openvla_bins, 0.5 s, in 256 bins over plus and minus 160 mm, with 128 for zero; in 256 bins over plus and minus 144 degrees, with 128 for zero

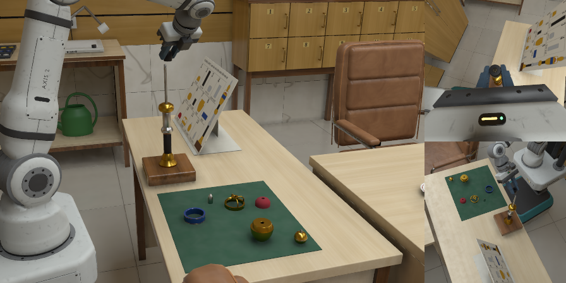R -129 -253 1313, -42 45 79, 81 -21 55, 24. Camera 651, 1 -93 -37

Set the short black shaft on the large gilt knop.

123 130 137 128 128 128 36
